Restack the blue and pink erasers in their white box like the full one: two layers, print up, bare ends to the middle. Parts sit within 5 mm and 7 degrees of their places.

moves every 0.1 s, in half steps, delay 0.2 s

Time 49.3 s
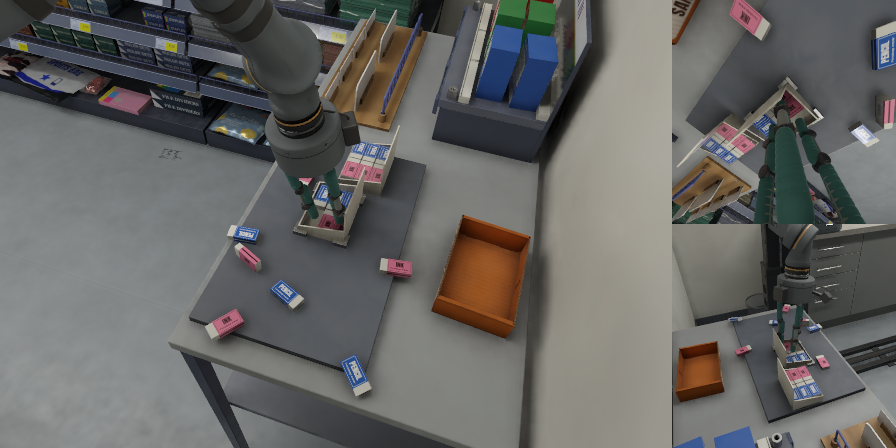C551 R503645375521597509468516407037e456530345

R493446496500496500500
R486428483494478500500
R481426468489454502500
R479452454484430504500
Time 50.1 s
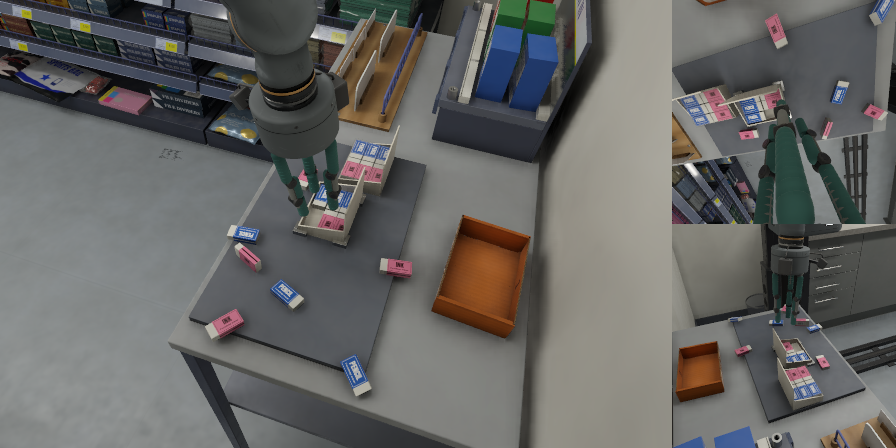C551 R498628364515599507525503403037e453514337

R588500468487406509500
R607504474490408510500
R608512476494412508500
R584542482496432507500
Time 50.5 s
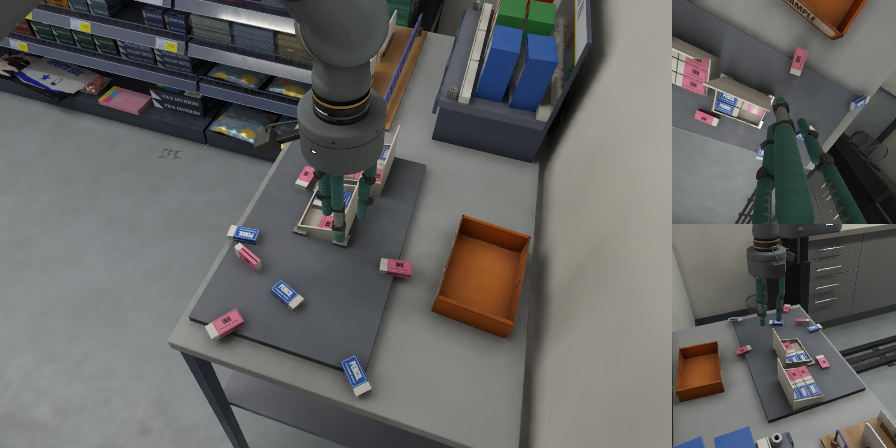C551 R511628356505600502582497443044e466515332

R554572488498456504500
R526576498501478501500
R507558502
R499530501
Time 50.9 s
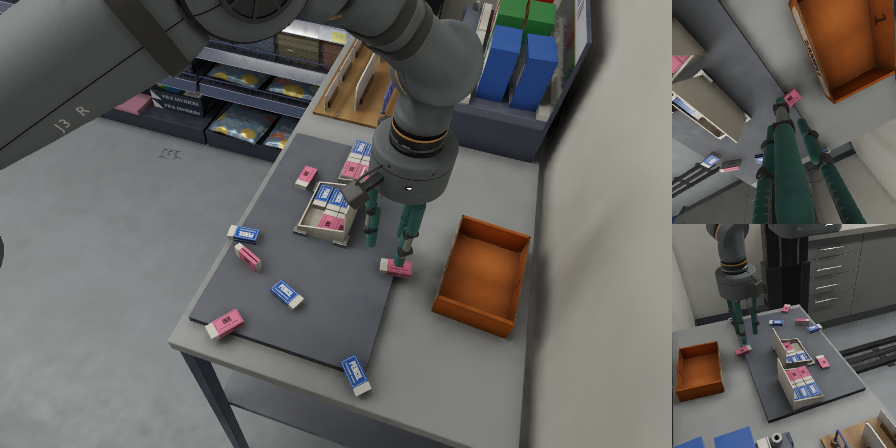C551 R527639352499600499599501484044e484530329

hold
R500500500
hold
hold
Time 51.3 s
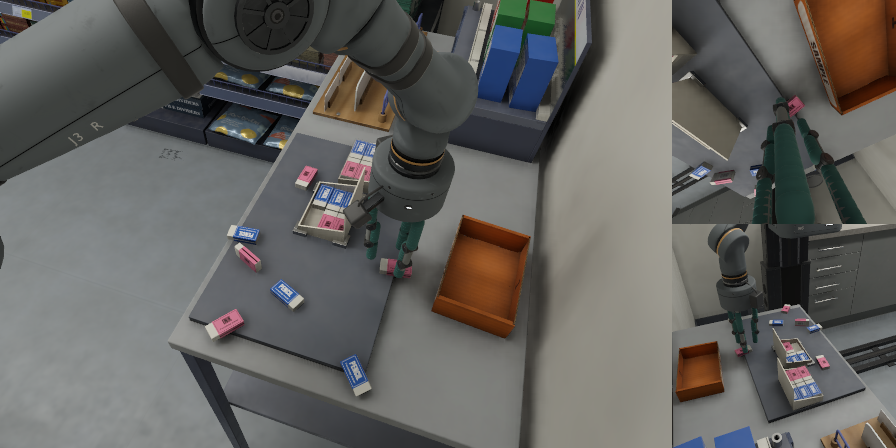C551 R528645352500600500599500485044e487536329

R500510497
R500520494
R502520496499500499500
R501512499
R499506501
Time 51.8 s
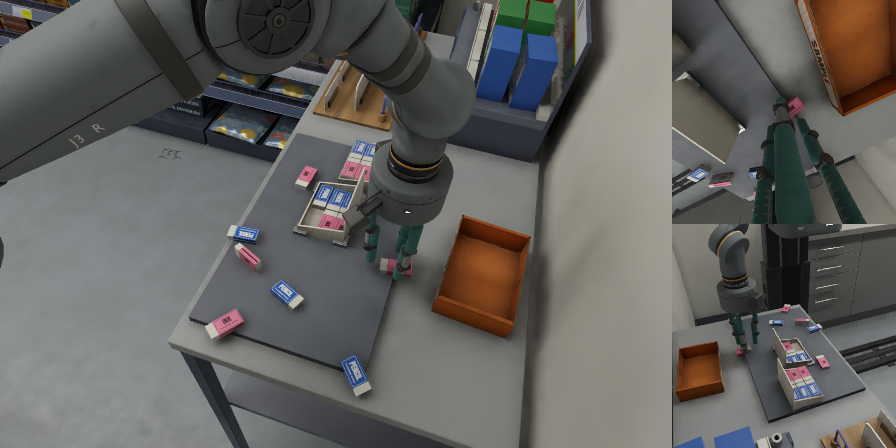C551 R528647351500600500599500485044e487537329

hold
hold
R500500500500500500483
hold
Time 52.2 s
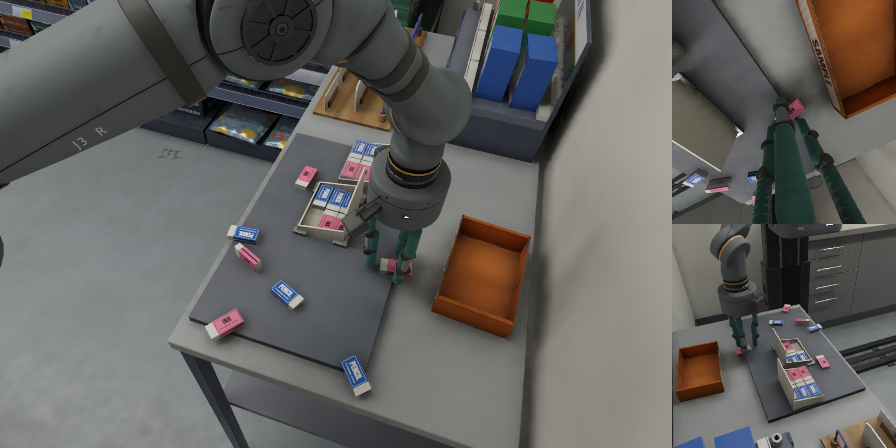C551 R528649351500600500599500485044e487538330

hold
hold
hold
hold
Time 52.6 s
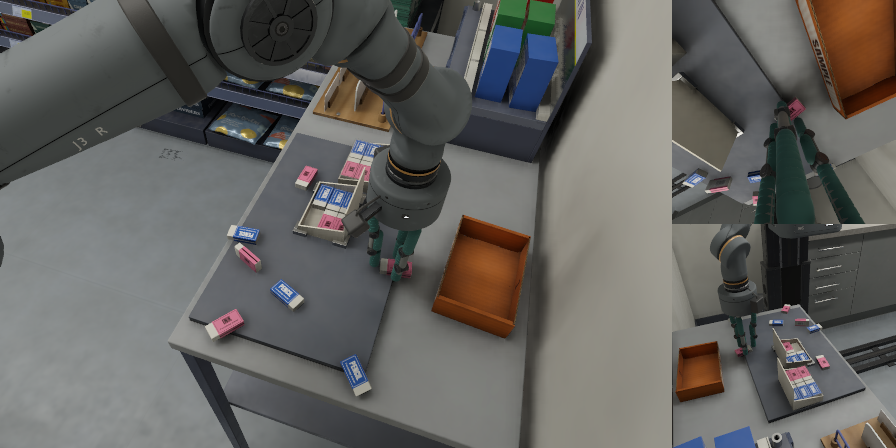C551 R528649351500600500599500485030e487538330

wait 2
R500474500
R493448501500506500500
R460440507500530503500
R424448516500556503500
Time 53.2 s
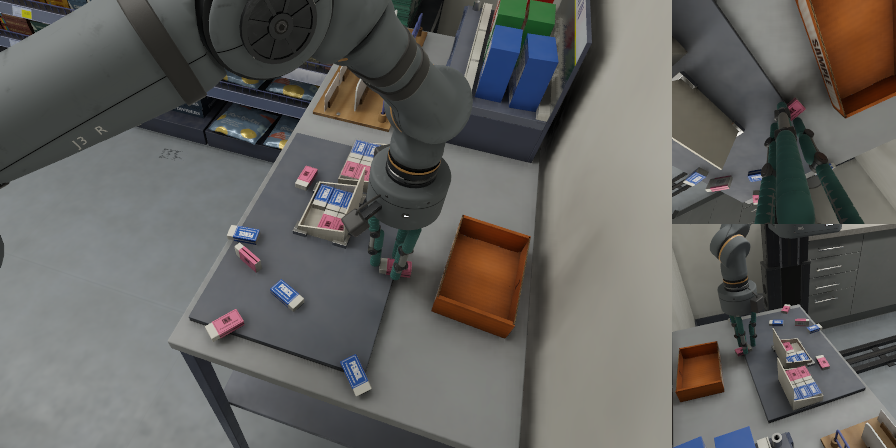C551 R528647351501600500599499485029e487536330

R401470523499574501500
R390490526497584503500
R400500530498590504500
R421500538498594504500
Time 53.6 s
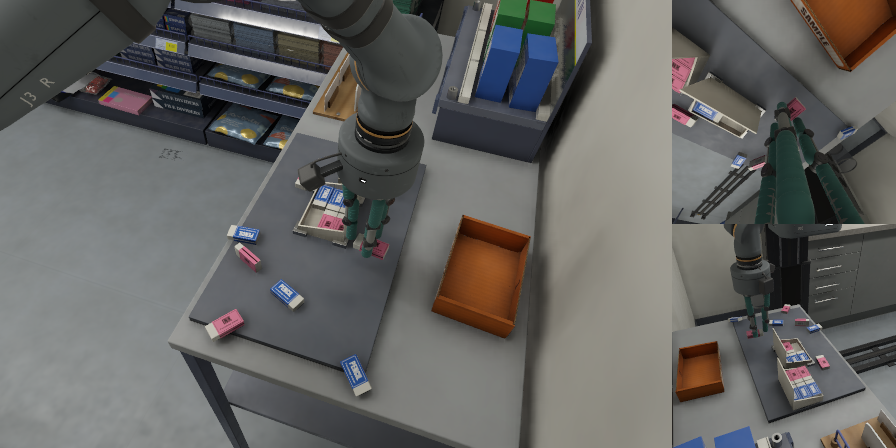C551 R514636355500600501586501450029e476524332

R456500552497596506500
R485500566497596506500
R503504571497594506500
R509510565497588506500
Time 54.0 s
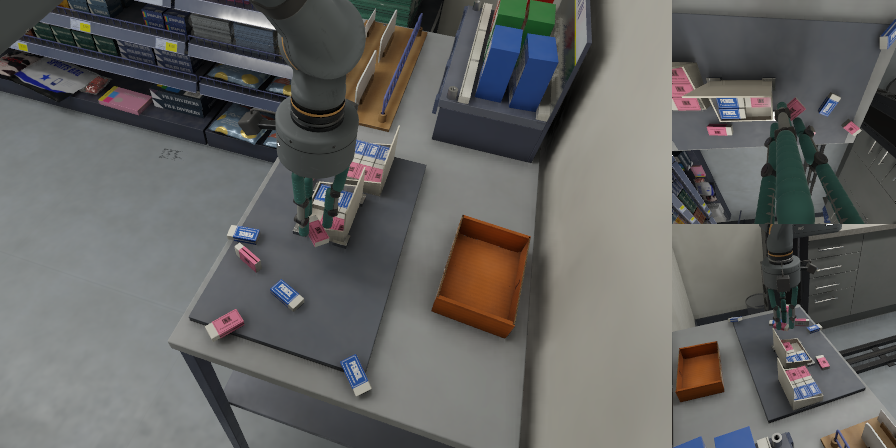C551 R497636364498600501534502406029e465521339

R507524546497562503500
R506534524500534500500
R504524510501514499500
R501508501
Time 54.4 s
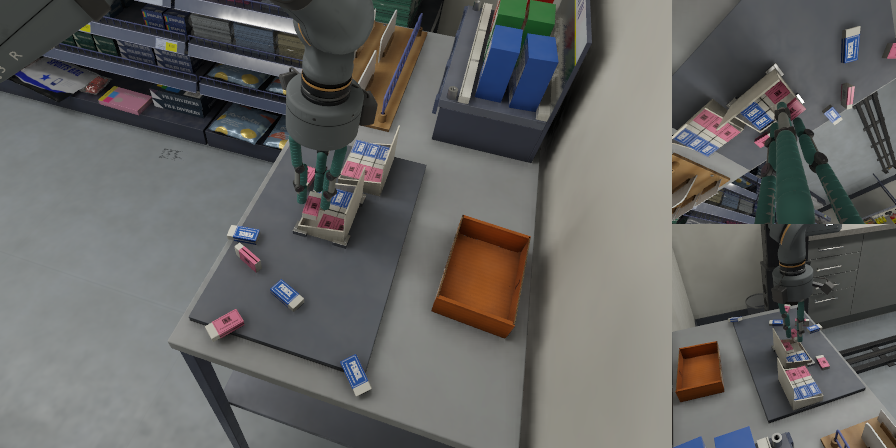C551 R498639377494600501473499404029e465531346

hold
hold
hold
hold
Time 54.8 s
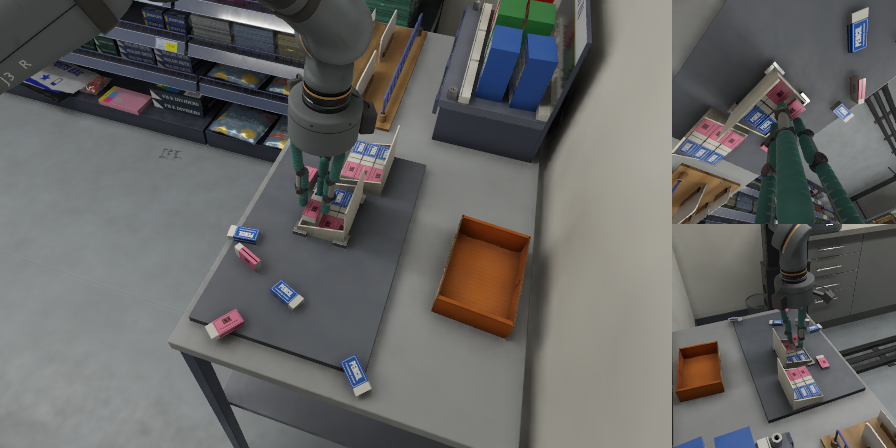C551 R498642378495600502467500406029e466533347

hold
R500502500
R500508500
R499514499
R499516496
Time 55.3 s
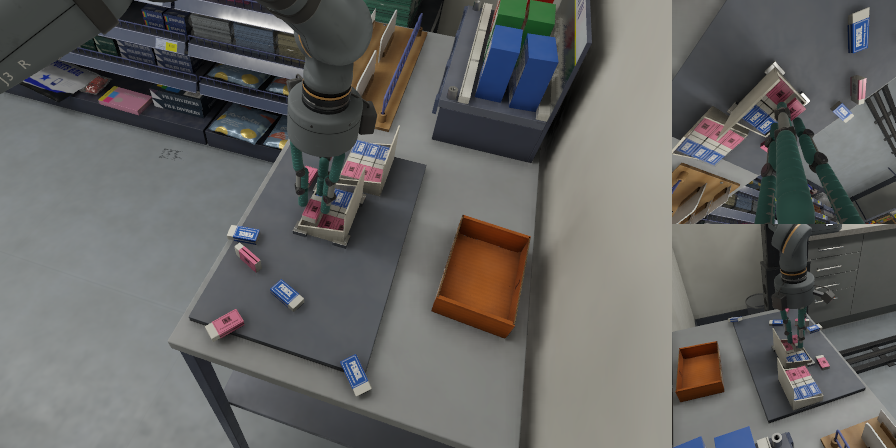C551 R498642378495600502467500405029e466533347

R499514496
R499514499
R500510500
R501506501500500500508
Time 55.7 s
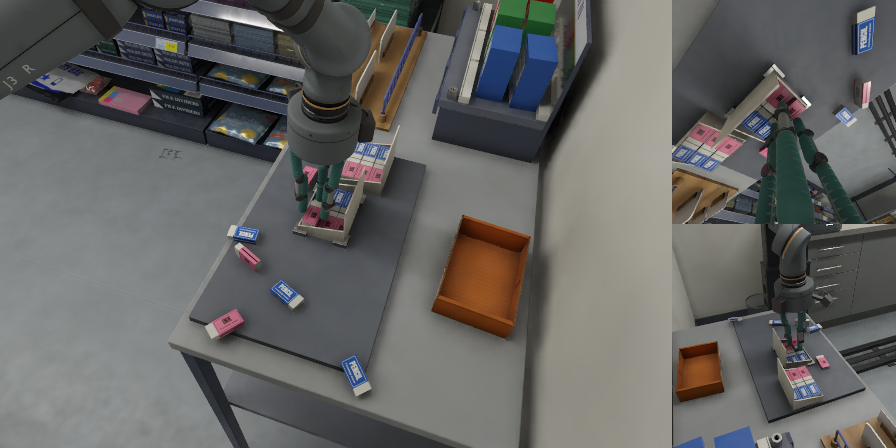C551 R498645377495600502467500405029e466535347

hold
hold
hold
hold
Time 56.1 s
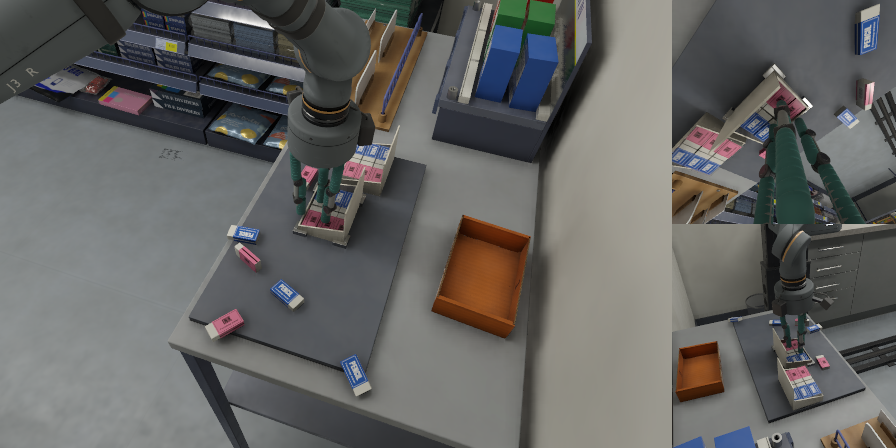C551 R498647378495600502467500405037e467536348

R500492500
R500484500
R500488500
hold
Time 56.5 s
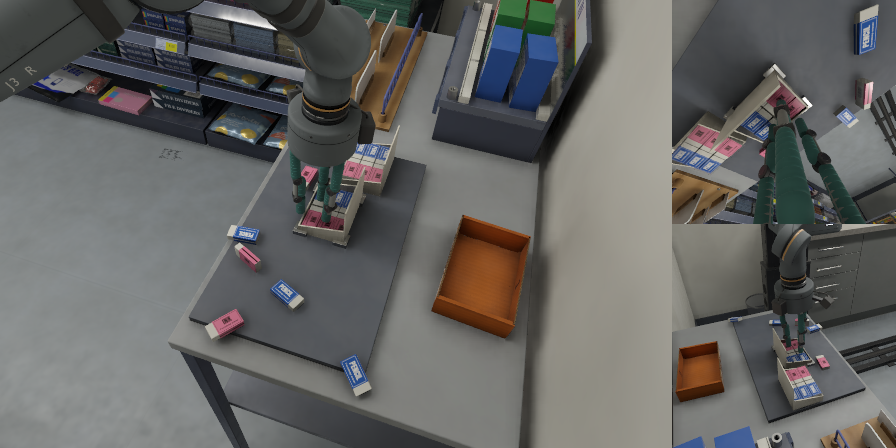C551 R498645378495600502467500405037e466535347

R500500500
hold
R499498496
R496486481499498499500
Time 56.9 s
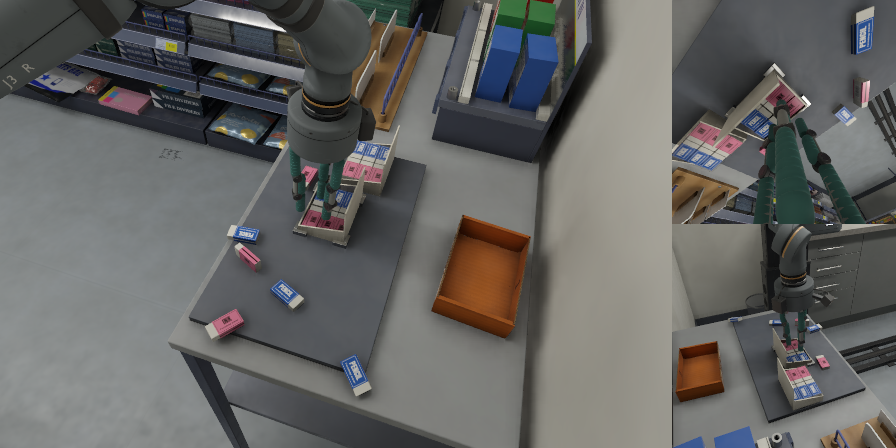C551 R498645378495600502467500405037e466534347

R494476464497498497500
R488480434493498493500
R481492409490496490507e470456471
R476498394490494490500e465460462
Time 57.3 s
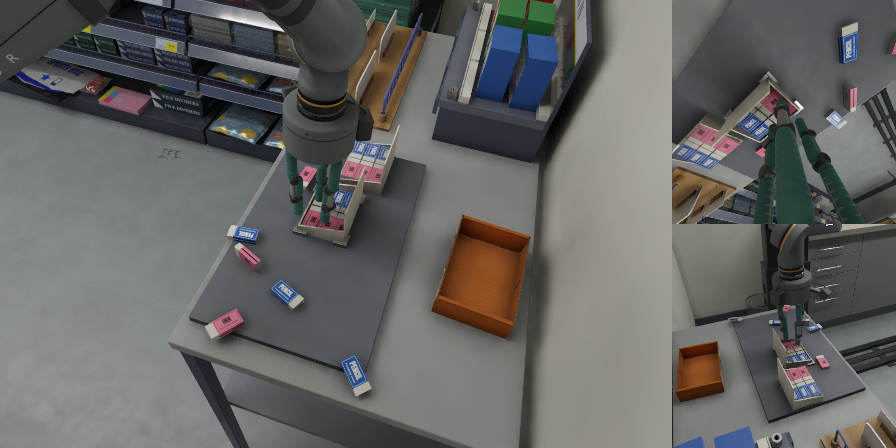C551 R497641372497600500468499405037e465530345

R476498392489494488500e470464462
R480500393489494488500
R481504403490494490500
R484516430492496494500
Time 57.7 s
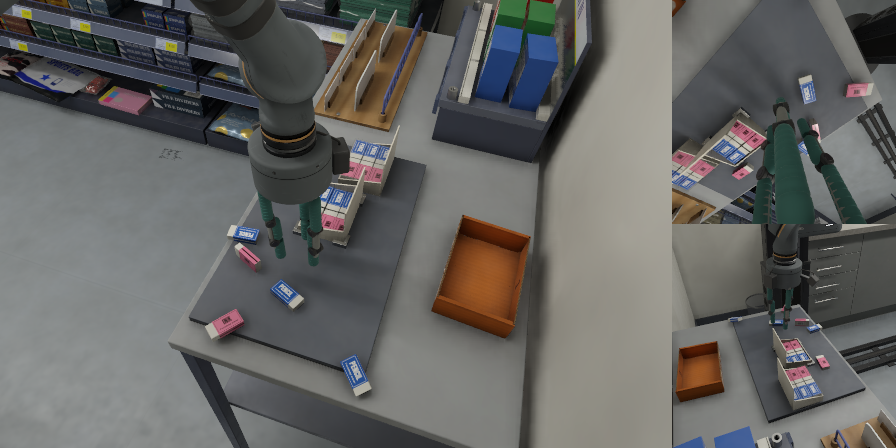C551 R492641349506600494472496404044e458521337

R490526460493498496500
R496520481
hold
hold
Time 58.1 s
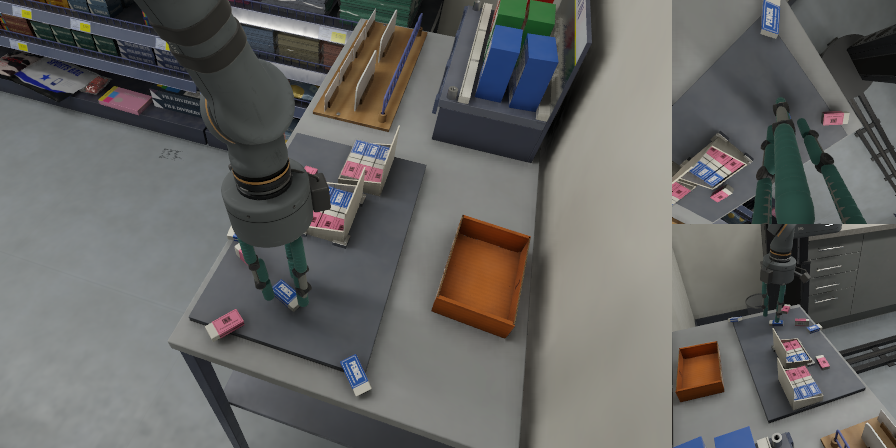C551 R489644336511599490475493404044e456519332

hold
hold
R503508503500496500500
R507514504500492500500
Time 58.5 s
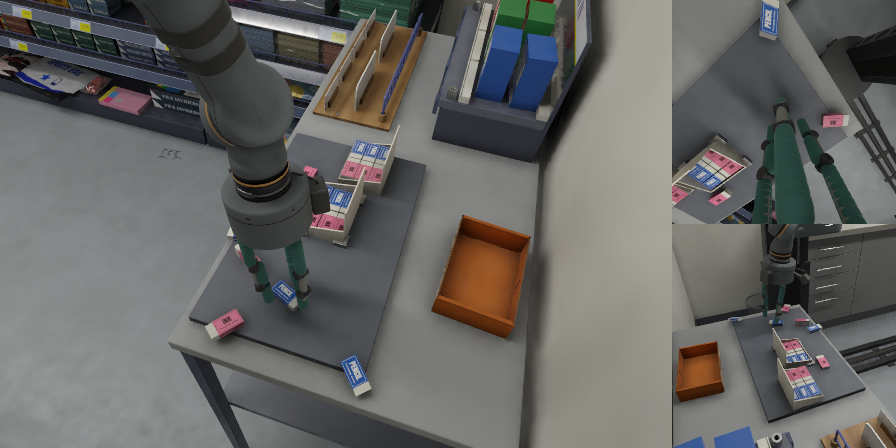C551 R489644336511599489474492404044e455520332

R506516503
R503514500
R500510500
R500506500
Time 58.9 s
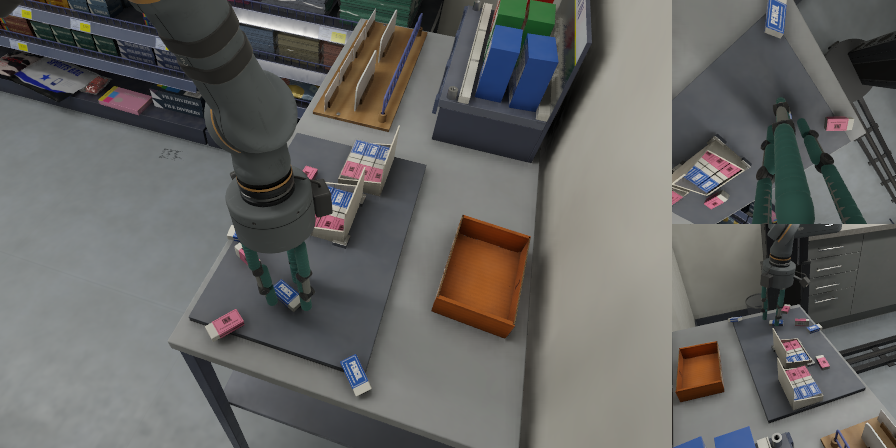C551 R490647336511599490478492403044e457522333

hold
hold
R500500500500500500483
hold
hold
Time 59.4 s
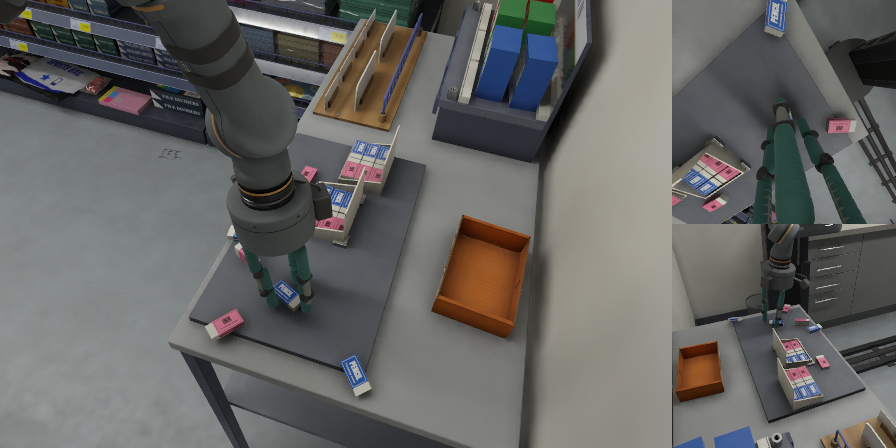C551 R490648336511599490478492403044e457523333

hold
hold
hold
R500500500500500500497
